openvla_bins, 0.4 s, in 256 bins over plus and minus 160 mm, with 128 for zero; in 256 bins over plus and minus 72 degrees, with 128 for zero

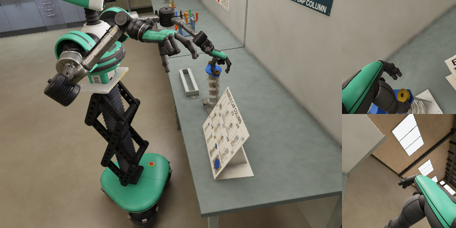R 29 -166 810, 47 87 17, 75 -29 -59, 96, tips 15 -10 123, 24 103 125, 6 103 125, -10 40 66, -22 39 59. L 274 -238 1417, 11 80 58, -99 15 -3, 62, tips 14 -7 124, 24 -84 126, 6 -84 126, -10 -41 66, -22 -39 60. Base. Camera 1740, -11 -81 -58

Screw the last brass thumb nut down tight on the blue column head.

128 128 128 128 128 128 255 128 128 128 128 128 128 128 128 128 128 128 128 128 128 128 130 125 133 128 128 128 124 129 127 128 128 128 128 128 128 128 128 128 128 128 128 128 128 128 128
